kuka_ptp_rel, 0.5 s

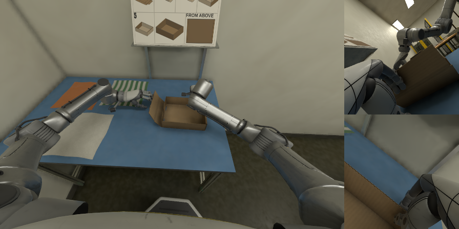R joints 46 24 -52 90 16 -74 58, 736 -68 847, 9 0 -100, 99 7 9, 0, tips 17 43 133, 20 56 134, 6 55 135, -11 54 130. L joints 36 49 -34 79 135 -55 -82, 660 197 860, 15 -63 -76, -17 74 -65, 48, tips 13 -19 134, 24 -84 136, 6 -84 135, -11 -87 131. Torso joints 721. Base. Head 5 50. Camera 132 9 1415, 64 5 -77, 9 -100 0

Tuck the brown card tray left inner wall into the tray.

R: SET_thumb({thumb_x -1.0, thumb_y 0.0, thumb_z -0.3})
L: PTP_REL {A1 -0.01, A2 -4.25, A3 3.32, A4 -4.35, A5 2.74, A6 -4.30, A7 -3.54}
L: GRIP(55.7)
L: SET_middle({middle_x 0.0, middle_y -2.2, middle_z -0.4})
